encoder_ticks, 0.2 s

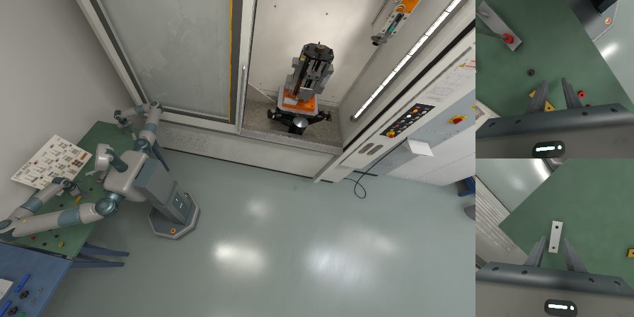R joints 98 83 -104 111 -92 83 -105, 466 -536 45, 0 0 -100, 74 68 0, 44. L joints 104 34 -113 123 -88 71 -38, 492 139 51, 0 0 -100, -83 55 0, 37. Torso joints 686. Base. Camera -731 395 1460, 5 -52 -85, -98 -18 5
3162,2997,859,3313,1004,2998,857,44,3234,2438,759,3447,1043,2854,1620,37,686,0,0,2048

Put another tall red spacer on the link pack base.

3163,2997,860,3313,1004,2999,857,44,3248,2505,735,3472,1035,2852,1435,37,686,0,0,2048
